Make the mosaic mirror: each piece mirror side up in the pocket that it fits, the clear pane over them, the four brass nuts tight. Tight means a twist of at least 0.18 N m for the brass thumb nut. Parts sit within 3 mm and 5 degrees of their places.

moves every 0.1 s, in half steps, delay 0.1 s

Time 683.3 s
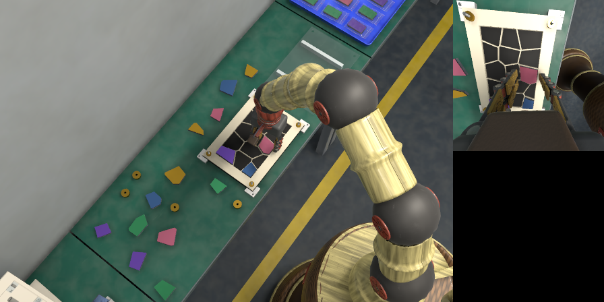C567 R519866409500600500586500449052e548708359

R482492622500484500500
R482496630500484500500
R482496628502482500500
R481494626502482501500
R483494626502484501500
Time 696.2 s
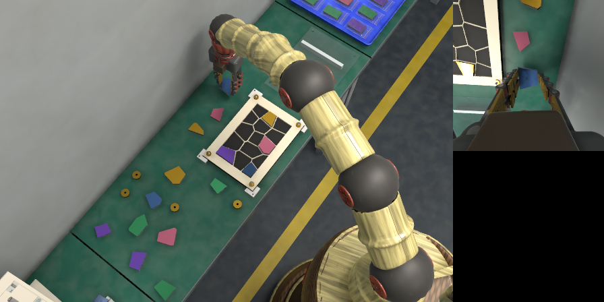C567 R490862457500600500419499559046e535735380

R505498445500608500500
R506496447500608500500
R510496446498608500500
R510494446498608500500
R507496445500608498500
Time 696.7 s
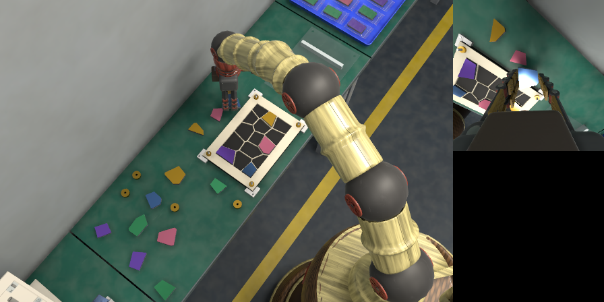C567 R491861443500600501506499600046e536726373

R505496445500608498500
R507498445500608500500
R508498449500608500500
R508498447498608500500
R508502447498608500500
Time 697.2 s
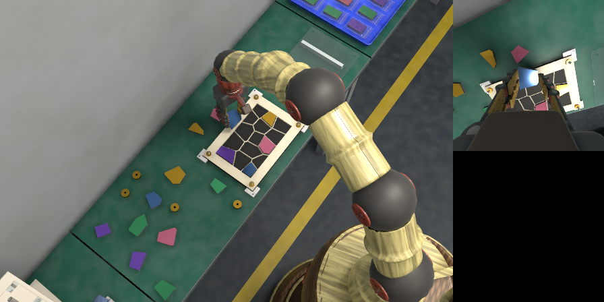C567 R493862429500600501588500547046e536719366

R508506447500608500500
R506508449500600500500
R506506457500584500500
R506506466498564500500
R505504478498542500500
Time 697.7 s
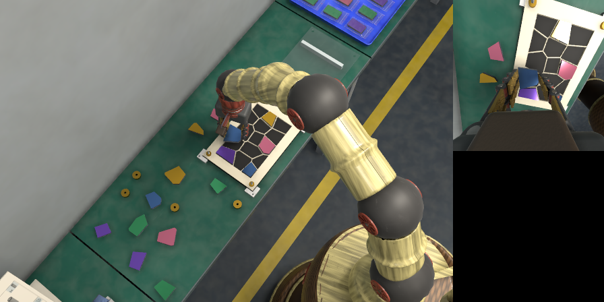C567 R495864416500600501591500458046e536715360

R502500489500524500500
hold
R501496496
hold
R501496498500500500500
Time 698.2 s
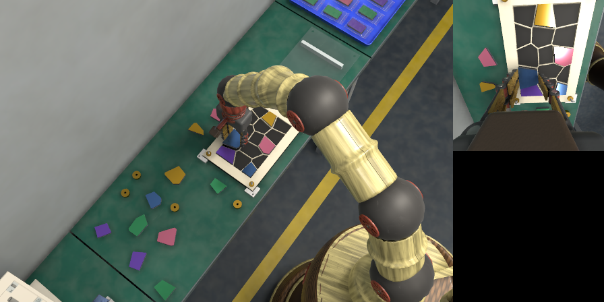C567 R495865413500600500580500439047e536715359

R501496498
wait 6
R501500498
R499506496
R499512496
R501512498
R501508498
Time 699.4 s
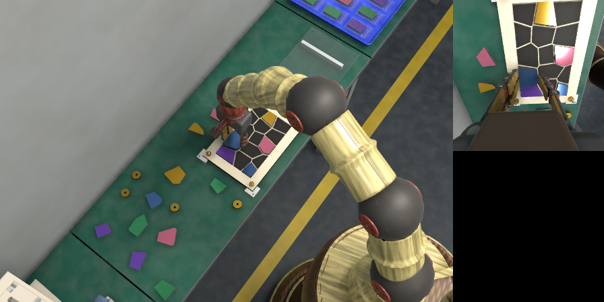C567 R495867413500600500580500439047e535716360

R501504498
hold
hold
R501498498500500500510
hold
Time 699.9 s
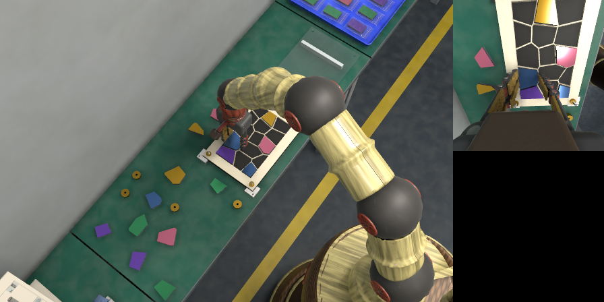C567 R495868413500600500579500439047e535717361

hold
hold
hold
hold
R501492498
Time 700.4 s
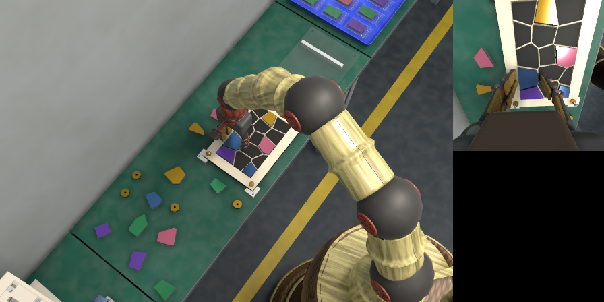C567 R495869413500600500580500439057e535717361

R501482498
R497470503500506500500
R484468527500530500500
R468472553500556500500
R456484574500574500500
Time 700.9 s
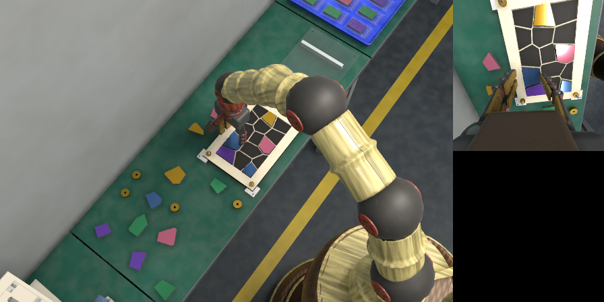C567 R493863417500600500569500428057e535716360

R453494577500580500500
R461496567500570500500
R469494551502556500500
R479494532502538500500
R488496517502524501500
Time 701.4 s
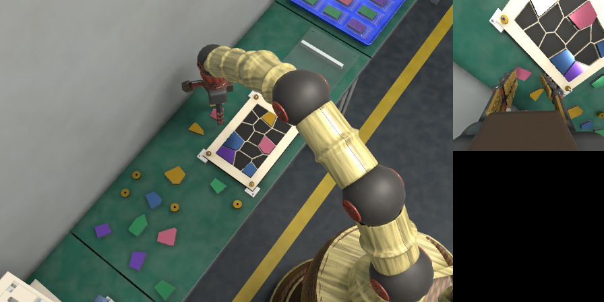C567 R482863435500600499514499401057e531725369

hold
R500496502
hold
hold
hold
hold
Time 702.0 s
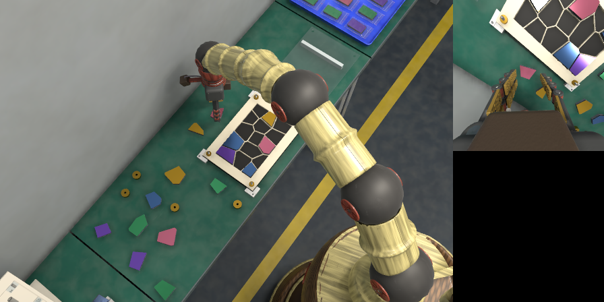C567 R481862437500600500507500400057e530727370

hold
R500506498
R500520498
R500532498
R500534500
R501526498
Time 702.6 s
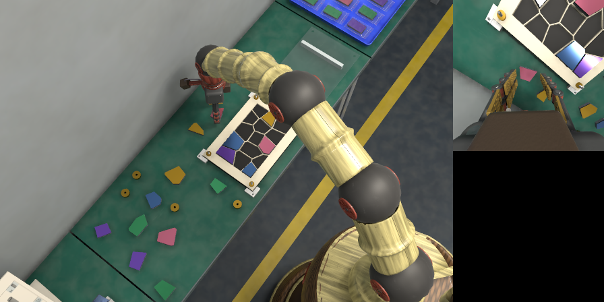C567 R480868438500600500508500400057e529730372

R501514498
hold
R501498498
hold
hold
R501496498500500500485
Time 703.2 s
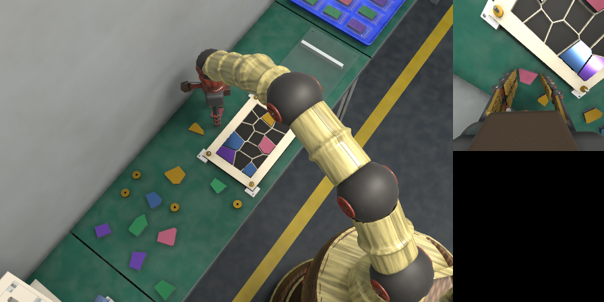C567 R481872438500600500508500400057e528733373

hold
hold
hold
hold
hold
hold
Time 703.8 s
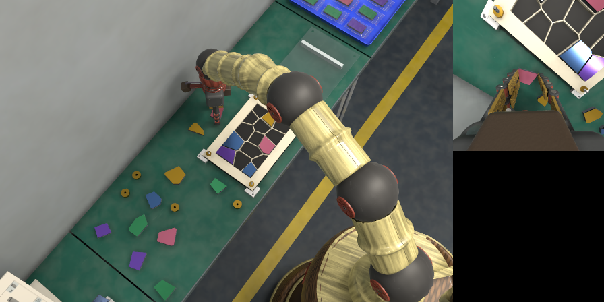C567 R481872438500600500508500400045e528733373

hold
R501486498500500500496
R501468498
R507452496500480500500
R519448495500444500500
R533460492500414500500
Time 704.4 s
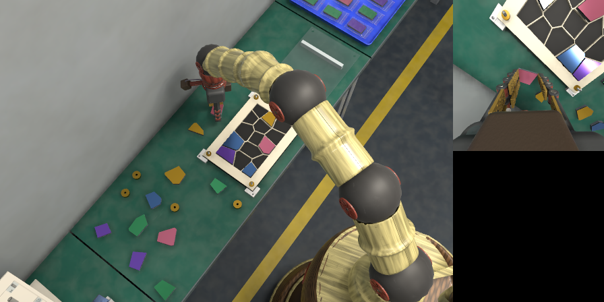C567 R482865437500600500519500402044e529730371

R537476493500398500500
R539492492500392498500
R538498495500392498500
R537498493500392500500
R537496493500392500500
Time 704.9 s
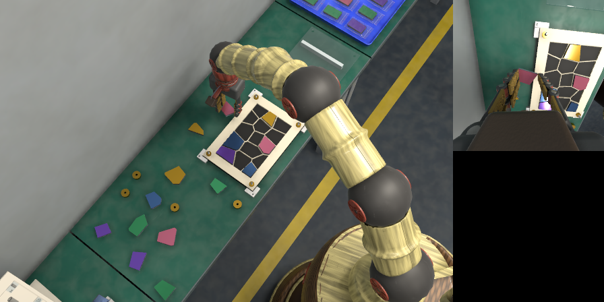C567 R491862436500600500591500459044e535723370

R539496492500392500500
R539498492500390500500
R539504491500390498500
R537506493500392498500
R534508494500400500500
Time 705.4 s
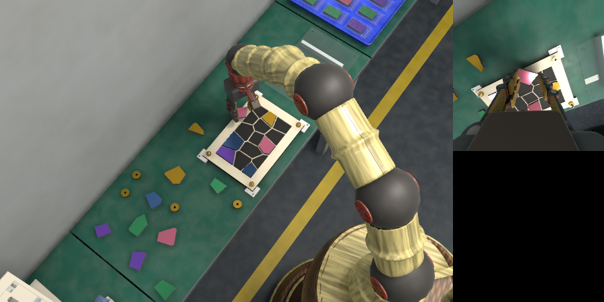C567 R502862435500600500582500557044e540720369

R530508495500414500500
R524504496500434500500
R517502496500456500500
R509500496500476500500
hold
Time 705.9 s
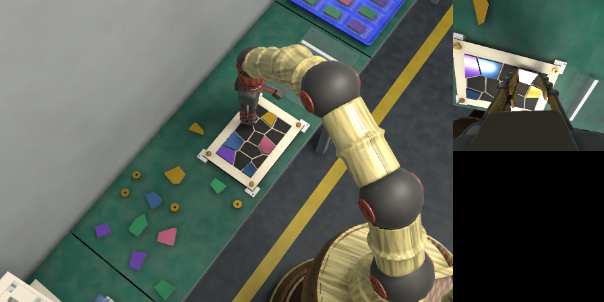C567 R508865434500600500533500594044e543720370

hold
hold
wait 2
R501500498500498500500
R501504498
R501510498
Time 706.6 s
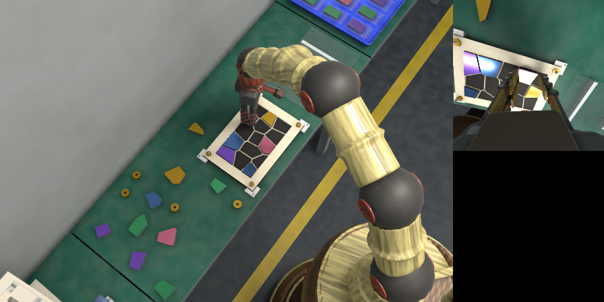C567 R508865434500600500531500595044e543720370

R501512498
R501508498
R501504498
hold
hold
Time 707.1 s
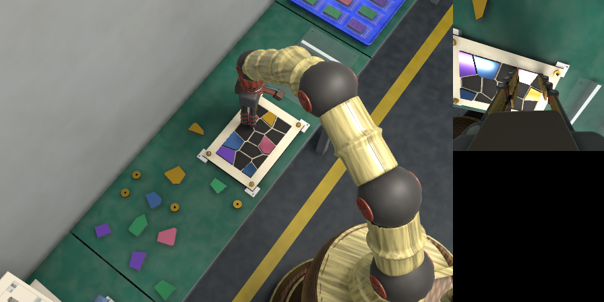C567 R508868434500600500531500595044e542722371

hold
R501496498500500500510
R501496498500500500508
hold
hold
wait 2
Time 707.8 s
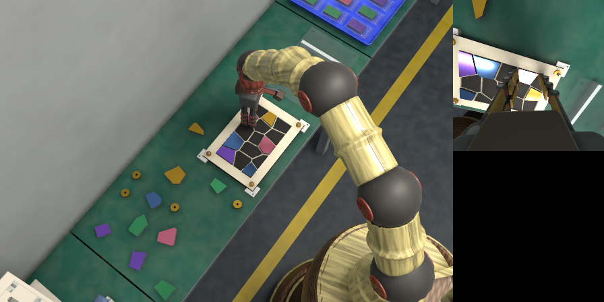C567 R508869434500600500531500595048e542722371

R501494498
R500482498
R495470495
R465466490
R428472485500502500500
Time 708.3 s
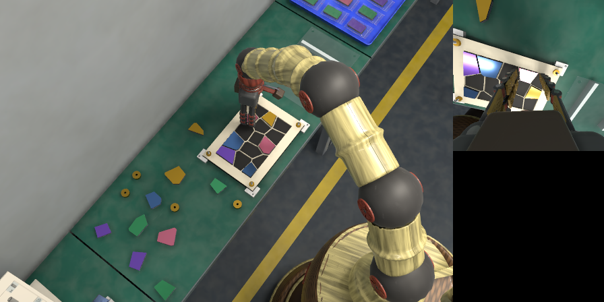C567 R507865434500600500531500595052e543720370

R401484481500504500500
R390494477500506500500
R391498477500506502500
R398496479500504502500
R413494482500504502500
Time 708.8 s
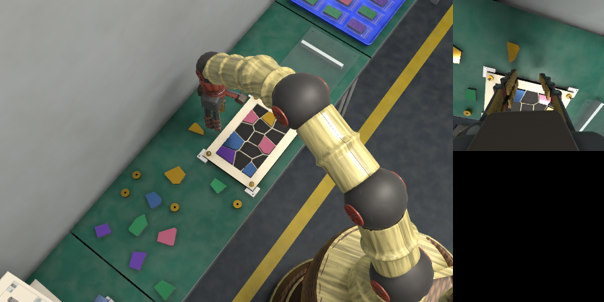C567 R482863430501600500534500594052e530723366

R431494486500504502500
R454498489
R471496493
hold
hold
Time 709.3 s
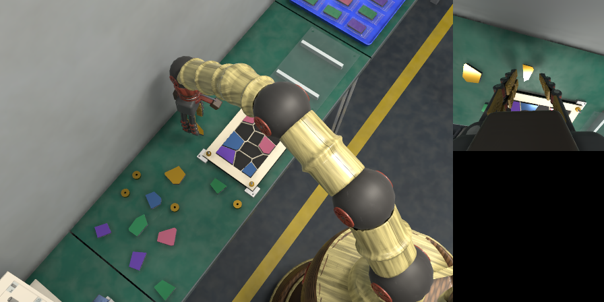C567 R465863426500600500536500593052e521728364

hold
hold
R500496498
hold
hold
hold
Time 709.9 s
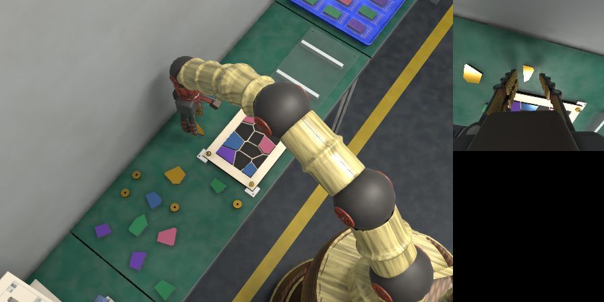C567 R465862426500600500536500593052e521728364

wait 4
R501508498500500500489
R501522498
R501534498
R501534498
R501526498
R501514498
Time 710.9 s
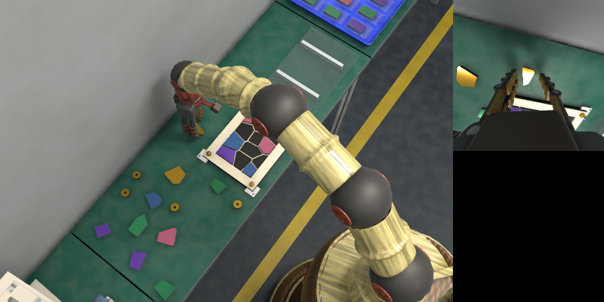C567 R465868426500600499537500593051e520733366

hold
hold
hold
hold
R501498498500500500485
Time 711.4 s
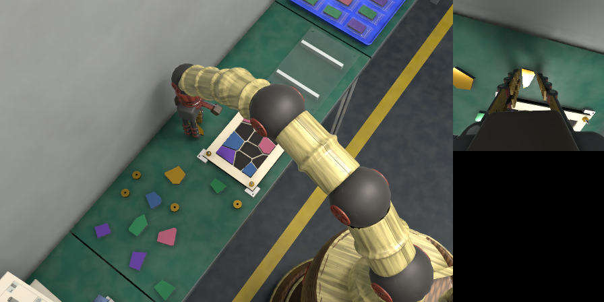C567 R465872426500600500536500593041e520734367

hold
R501496498
hold
hold
hold
